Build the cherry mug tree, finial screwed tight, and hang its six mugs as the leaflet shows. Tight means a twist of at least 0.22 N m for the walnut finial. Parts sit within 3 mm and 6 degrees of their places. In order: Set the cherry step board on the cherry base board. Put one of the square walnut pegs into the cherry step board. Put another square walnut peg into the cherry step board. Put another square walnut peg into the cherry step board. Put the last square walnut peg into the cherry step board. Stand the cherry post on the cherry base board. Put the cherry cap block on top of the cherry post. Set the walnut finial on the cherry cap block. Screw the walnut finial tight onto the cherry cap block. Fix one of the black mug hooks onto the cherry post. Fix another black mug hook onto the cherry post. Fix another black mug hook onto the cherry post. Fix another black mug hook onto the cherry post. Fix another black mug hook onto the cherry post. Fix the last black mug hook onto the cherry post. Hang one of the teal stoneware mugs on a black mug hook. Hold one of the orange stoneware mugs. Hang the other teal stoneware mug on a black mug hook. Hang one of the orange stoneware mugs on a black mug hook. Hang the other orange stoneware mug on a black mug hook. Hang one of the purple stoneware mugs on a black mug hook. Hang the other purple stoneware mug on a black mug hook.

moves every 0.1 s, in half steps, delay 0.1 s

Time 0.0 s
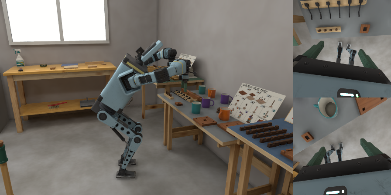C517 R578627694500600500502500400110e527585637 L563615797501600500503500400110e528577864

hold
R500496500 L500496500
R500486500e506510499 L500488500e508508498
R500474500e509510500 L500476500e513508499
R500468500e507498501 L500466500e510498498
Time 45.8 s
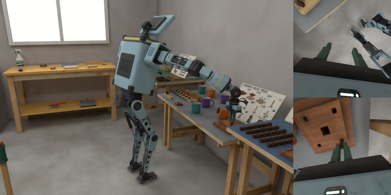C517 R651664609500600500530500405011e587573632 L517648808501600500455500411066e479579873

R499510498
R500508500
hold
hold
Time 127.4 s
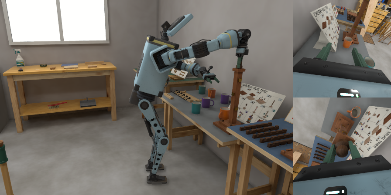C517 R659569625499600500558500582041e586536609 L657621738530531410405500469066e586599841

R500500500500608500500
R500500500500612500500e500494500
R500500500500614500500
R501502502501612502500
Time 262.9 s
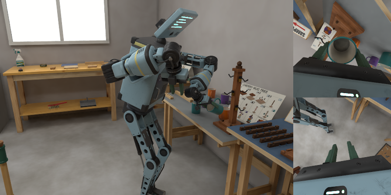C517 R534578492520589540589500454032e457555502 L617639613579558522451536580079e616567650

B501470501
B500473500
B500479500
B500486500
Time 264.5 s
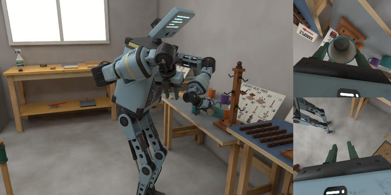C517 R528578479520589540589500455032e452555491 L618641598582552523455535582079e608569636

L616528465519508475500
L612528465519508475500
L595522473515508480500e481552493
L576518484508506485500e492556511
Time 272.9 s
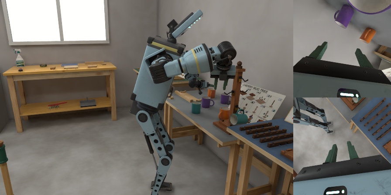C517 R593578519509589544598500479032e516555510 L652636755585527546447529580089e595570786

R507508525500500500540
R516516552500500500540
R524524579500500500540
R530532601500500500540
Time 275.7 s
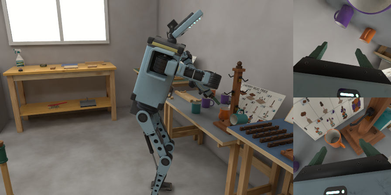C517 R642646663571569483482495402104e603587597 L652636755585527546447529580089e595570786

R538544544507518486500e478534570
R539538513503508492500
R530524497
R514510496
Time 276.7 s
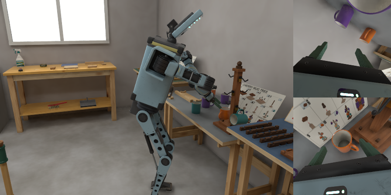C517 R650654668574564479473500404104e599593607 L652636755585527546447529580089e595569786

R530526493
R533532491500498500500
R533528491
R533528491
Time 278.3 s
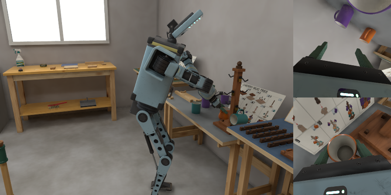C517 R662664665574564481475500403078e597596610 L652636755585527546447529580089e595570786

R500498500500500500490
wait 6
R498498501
hold
R497498499
hold
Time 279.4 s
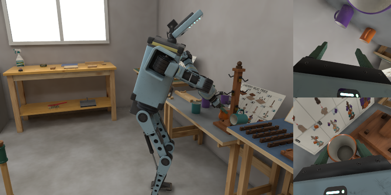C517 R662664665574564481475500403078e597596609 L652636755585527546447529580089e595570786

hold
R496474500 L494508487497500517514e487498510
R485450496 L486516476490502536500e476498514
R450454484 L478522462486504555500e473492517
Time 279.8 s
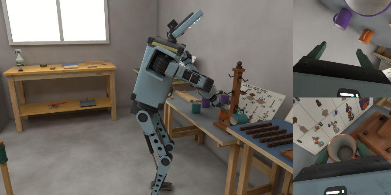C517 R661659665574564481475500403078e599593606 L651638753580539545444525579103e593569788

R418474472 L472526449483506568500e479496512
R408482464 L467526445480508571500e494492505
R411484460 L468524446479508572500
R412492453 L467522445477510573500
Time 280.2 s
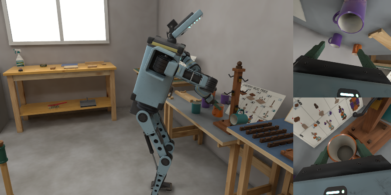C517 R642654657574564481475500403078e601593594 L644643742550580533441505580103e592567789

R414494445e494506450 L464518442474510572500
R420500434e493504443 L461518441472512573500
R426506422e490506436 L461516441469514574500
R433514414500502500500e485508430 L460514439467514575500
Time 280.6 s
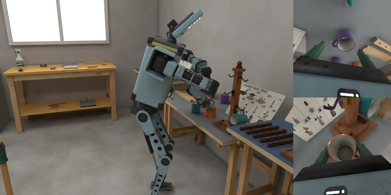C517 R624654643574564481475500403078e599594582 L636647729502599511450491586103e599566784

R438516410e481506427 L461508436466512573500
R449516420e481504436 L462506438463512573500
R462512438e483502450 L460504439461512572500
R478506464e491500471 L463504445462510564500
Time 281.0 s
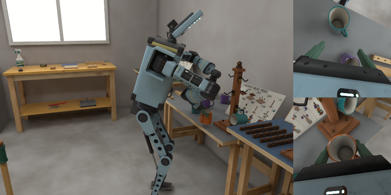C517 R613657626574564481475500403078e595595568 L628649715449585487464493593103e610570774

R491502485 L464508451467508553500
L463516464477504535500
L463522478488502517500
L470520488
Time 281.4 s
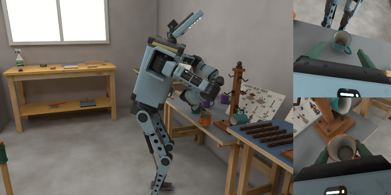C517 R612658624574564481474500403078e595595566 L620652707427564476469500595103e613579768

L485510496
hold
hold
hold
hold
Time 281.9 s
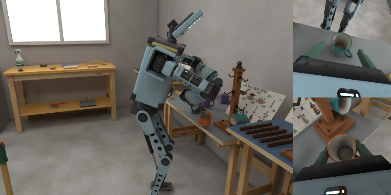C517 R612658624574564481474500403078e595595566 L618654706427564477470500595103e613580768

hold
L487514495500498500500
L473526490
L466530489
L468528489500498500500
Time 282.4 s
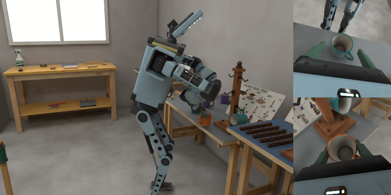C517 R612658624574564481474500403078e595595566 L613658705427564476469500595103e612582768

L466530489
L469528490500498500500
L477520493500498500500
L487512495
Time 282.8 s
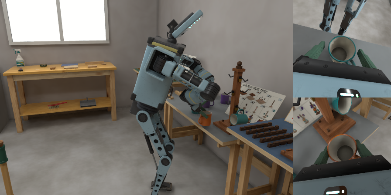C517 R612658624574564481474500403078e595595566 L607664702427564475467500595103e611585768

L495506498
hold
hold
L500500500500500500460
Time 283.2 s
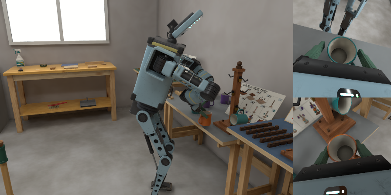C517 R612658624574564481474500403078e595595566 L606665702428564475467500594103e611585768

L500500500500500500460
L500500500500500500460
L500500500500500500460
L500500500500500500490
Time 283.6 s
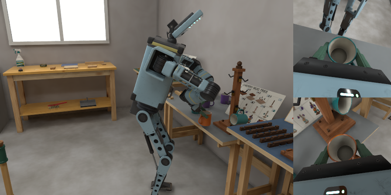C517 R612658624574564481474500403078e595595566 L606665702428564475467500595078e611585768

L500500500500500500490
L500500500500500500490
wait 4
L502476499503496501500
L506454495507492506500e503476507
L520460482513480514500e514484491
R498500501 L531478472522468523500
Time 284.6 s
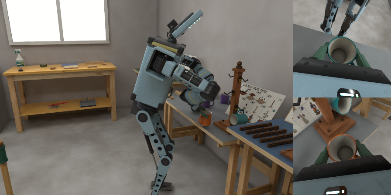C517 R612658624574564481474500403078e595595566 L608658700427562472460493591078e612582768

L536488468526464527500
L537488467529462528500
R500498500 L535490466529462528500
L535490466528462527500
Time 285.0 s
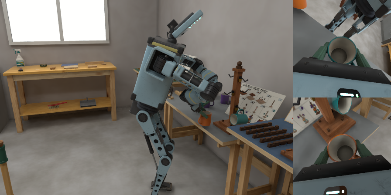C517 R612658625574564481474500403078e595595566 L616656693424553463440465572078e616585762

L537492465528464527500e518502472
L537492467528464527500e518500472
L539490466528462527500e513500476
L539490466528462527500e509502481
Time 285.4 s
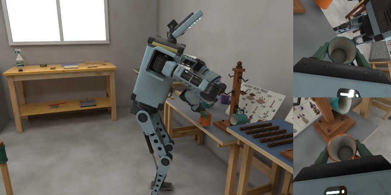C517 R612658624574564481474500403078e594595566 L625654686426546451434439543078e619585756

L537492467528462527500e503512483
L537494465528462527500e499520487
L539492466528464527500e498522490
L537494467528464527500e498522490
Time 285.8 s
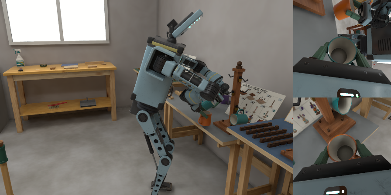C517 R612658625574564481474500403078e594595566 L633652678432543441440420509078e620589753

L539492466530462526500e498514490
L540492468530462526500e499510489
L538494469529462528500e503508488
L538494469528462527500e503508488
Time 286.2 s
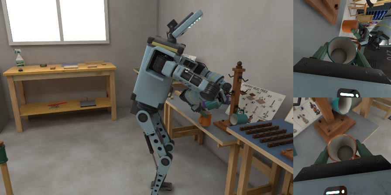C517 R612658625574564481474500403078e594595566 L642651671442545432460412476078e619592750

L540492468528462527500
L540494468528462527500
L540496468529462528500
L540496468528462527500
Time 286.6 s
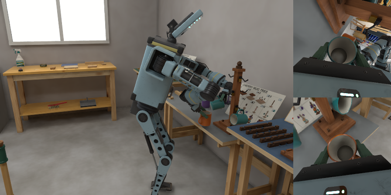C517 R612658625574564480474500403078e594595566 L651650664453550427489415449078e621591747

L536500470524466524500e510500480
L532506469519474517500
L520516468511484510500
L513518472504494505500
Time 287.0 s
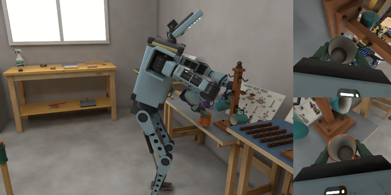C517 R612658625574564481474500403078e594595566 L658652657461555426511423437078e624591741

L505514482
hold
L500498500
hold
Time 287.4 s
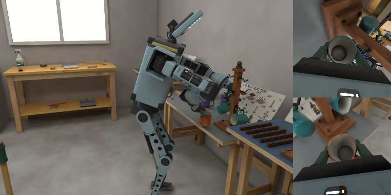C517 R612658625574564481474500403078e594595566 L659654654461555426512424437078e624592738

hold
hold
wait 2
L500496496499504507500
L500492487497508512500
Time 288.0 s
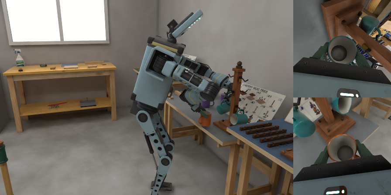C517 R612658625574564481474500403078e594595566 L659653654459554427513424437078e624592736

L504490476497510512500
L508494470496508511500e504514434
L510502469e500516438
L506512471498502501500e499512447
